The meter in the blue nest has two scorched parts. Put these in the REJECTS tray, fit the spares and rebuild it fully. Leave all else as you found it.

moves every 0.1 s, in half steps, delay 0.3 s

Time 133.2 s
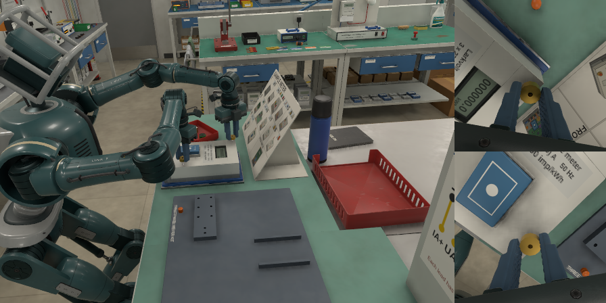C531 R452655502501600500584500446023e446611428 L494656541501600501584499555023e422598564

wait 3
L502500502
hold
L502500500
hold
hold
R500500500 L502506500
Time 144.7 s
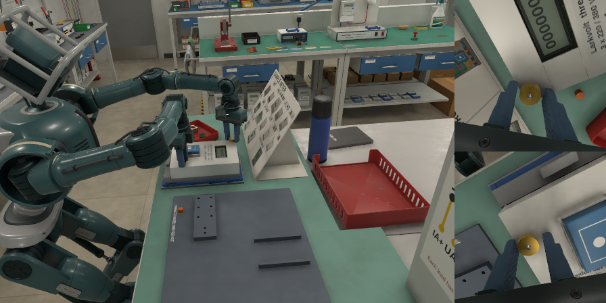C531 R452660503501600500509500600031e444600428 L494659541501600500413500549031e424606567

R500500500500388500500 L500500500498388500500
R500500500500388500500 L500500500500388500500
R500502500500388500500 L500500500500388500500
R500500500500388498500 L500500500500388500500e496494500
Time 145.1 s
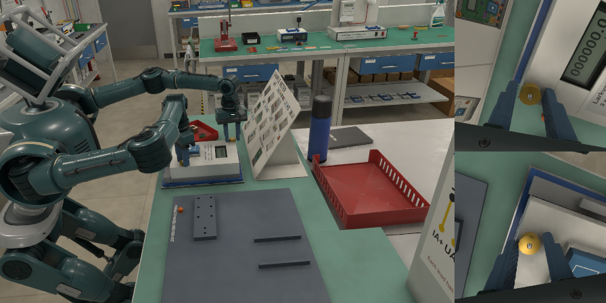C531 R452659503500600500434500575031e445603428 L494659541501600500404501471031e423606566

R500500500500388500500 L500498502498388500500
R500500500500388500500 L500498500498388500500e498490498
R500500500500388500500 L500502500498388500500
R500500500500388500500 L500500500500388500500
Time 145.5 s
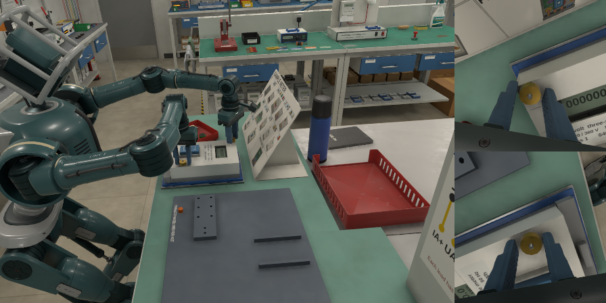C531 R452659503501600500400501504031e446606428 L494658541501600501455501411031e423605566

R500500500500388500500 L500500500500388500500e498494498
R500500500500388500500 L500500500500388500500
R500500500500388500500 L500500500500390498500e498490498
R500502500500388500500 L500500500498388498500
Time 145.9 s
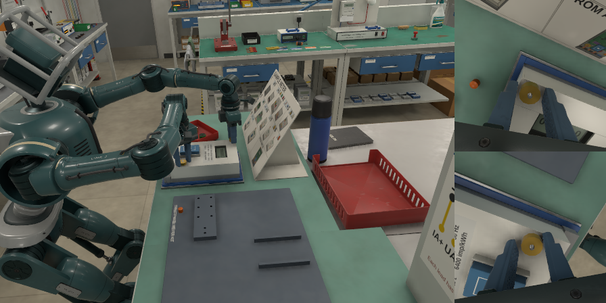C531 R452659503500600500428500431031e446609428 L494658541500600500533500406031e423603566

R500500500500388500500e500502498 L500500500498388500500
R500500500500388500500 L500500500498388500500
R500500500500390500500 L500500500500390500500e498488494
R500500500500390500500 L500500500500390500500
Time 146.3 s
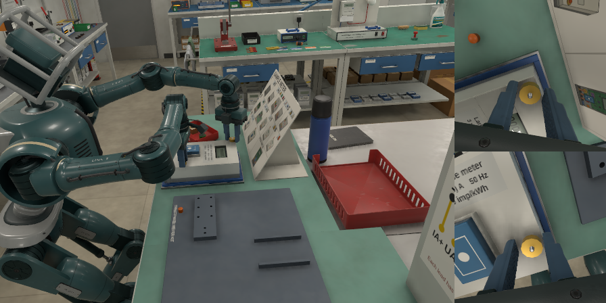C531 R452660503500600500500500400031e446611428 L494659541501600500591499459031e423602565

R500500500500394498500 L502498500498394498500
R500500500500432498500 L500500500498432498500
L500500502500474500500
R500500500
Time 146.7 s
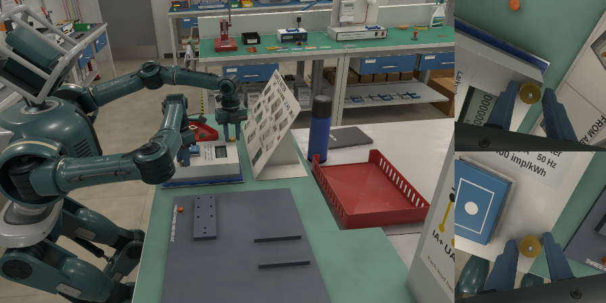C531 R452659503500600500572500431031e446611428 L494658541500600501593499536031e423600564

R500500500500500500469 L500500500500500500469
hold
hold
hold
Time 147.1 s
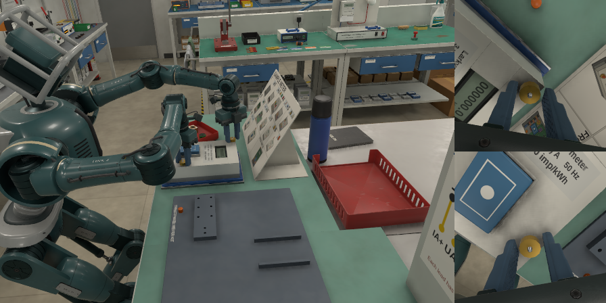C531 R452659503501600500584499446031e447612428 L494658541501600501584499555031e423600564

hold
hold
hold
hold
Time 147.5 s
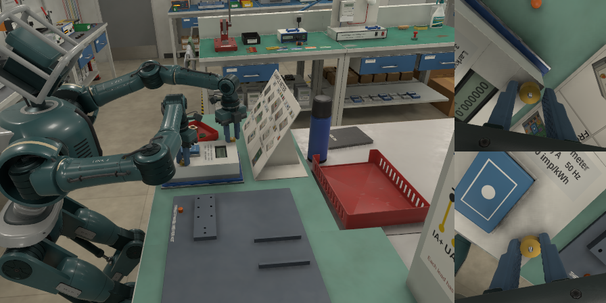C531 R452659503501600501585500447023e447612428 L494658541501600500584499555030e423600565

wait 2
R500500500500544500500 L500502500502546500500
R500500500500590500500 L500502500502590500500e500502500
R500500500500610502500 L500502500502610500500
R500500500500612502500 L500502500502612500500
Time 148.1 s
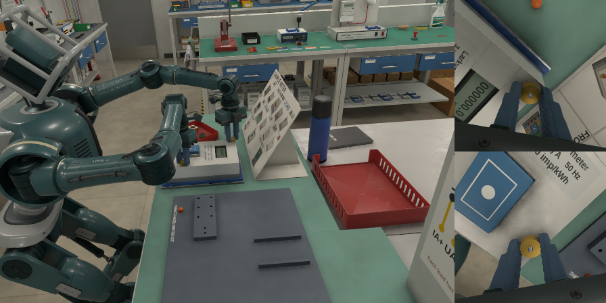C531 R452659503501600501584500446023e447612428 L494658541501600500584499555023e423600565

R500500500500612500500 L500502500502612502500e502510500
R500500502500612500500 L500502500502612502500
R500500502500612500500e498486500 L500502500502612500500
R500500504500612500500 L500502500500612502500e502504498
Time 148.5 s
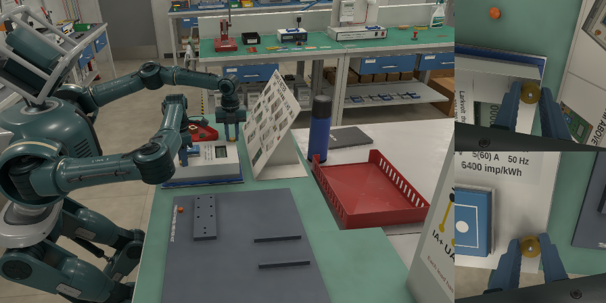C531 R452659502501600500530500404023e446611428 L494658541501600501599499487023e423601565

R500500504502612500500 L500502500500612502500
R500500504502612500500 L500502500502612500500
R500500506502612500500 L500502500502612500500
R500500506502612500500 L500502500502614500500e502504500
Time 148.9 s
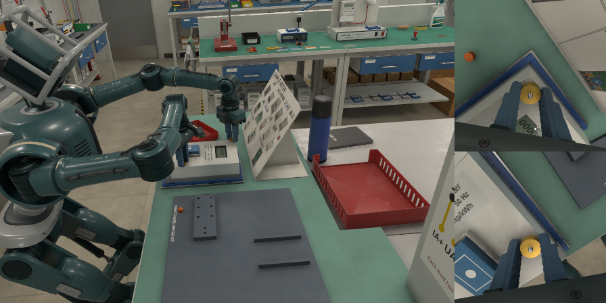C531 R452659502501600500452500413023e446609428 L494658541501600500560500420023e423602566

R502500506502612500500 L500502500502614502500
R502500506502612498500 L500502500502612502500
R504500506502614498500 L500502500502612500500e500506502
R504500506502614498500 L500502500502612500500
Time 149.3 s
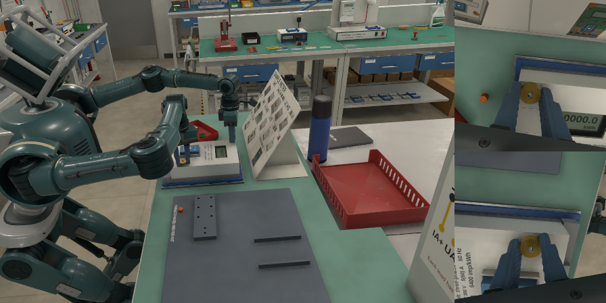C531 R452660502500600500403500474023e446607428 L494658541501600500483500401023e423604566

R506500506500612498500e496480502 L500502500502614500500
R506500506500612498500 L500500500502612500500
R506500506500614498500 L500500500500612500500e500502502
R506500504502614496500 L500500500500612500500
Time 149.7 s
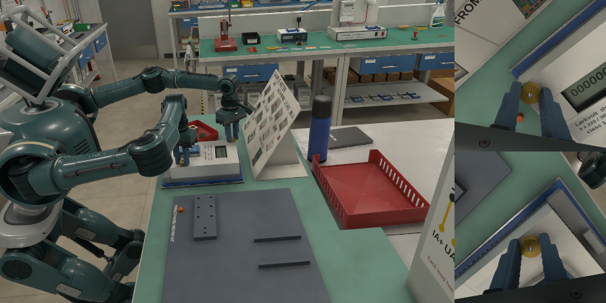C531 R451660502500600500415500552023e445605428 L494658541501600500417501444023e423605566

R508500504500612496500 L500500500502612500500e500498500
R508500502500612498500 L500500500502612500500
R508500502500612498500 L500500500502612500500
R508500502500614498500 L500500500500614500500
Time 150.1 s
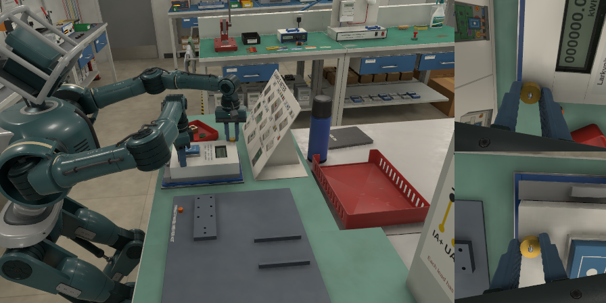C531 R451660502500600500479500598023e445602428 L494658541501600500402501521023e424606567

R508500500500614498500 L500500500500614500500e502500500
R506500500500606498500 L500500500502606500500
R506500500500566498500 L500502500502566500500
R506500498498526498510 L500502500502526500510
